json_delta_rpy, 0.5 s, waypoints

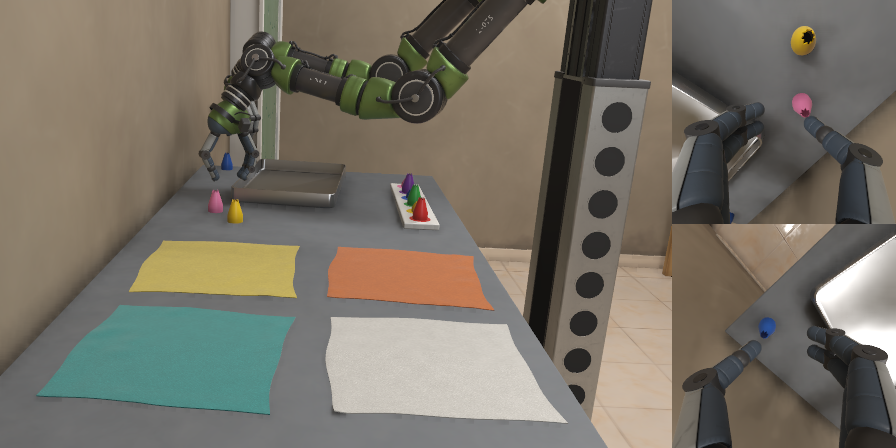R 717 -335 108, 0 1 -100, -82 58 1, 50, tips 0 -34 145, 12 33 146, -12 33 146. L 685 82 83, -1 0 -100, 89 46 -1, 43, tips 0 31 145, 12 -29 146, -12 -30 147. Base. Camera 489 1510 397, -3 -96 -28, -100 1 5

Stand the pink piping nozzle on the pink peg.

{"right": {"position": {"x": -0.1, "y": -0.2, "z": 0.0}, "thumb": {"thumb_x": 0.0, "thumb_y": -0.3, "thumb_z": 0.0}, "index": {"index_x": 0.0, "index_y": -0.7, "index_z": 0.3}, "middle": {"middle_x": 0.0, "middle_y": -0.7, "middle_z": 0.3}}, "left": {"position": {"x": 27.6, "y": 12.6, "z": -34.0}, "rotation": {"roll": 0.0, "pitch": -0.4, "yaw": 0.0}, "grip": 0.35, "thumb": {"thumb_x": 0.0, "thumb_y": -0.7, "thumb_z": -0.1}, "index": {"index_x": 0.0, "index_y": 0.5, "index_z": -0.1}, "middle": {"middle_x": 0.0, "middle_y": -0.1, "middle_z": -0.1}}, "base": {"forward": 0.0, "left": -0.1, "turn_left": 0.0}}
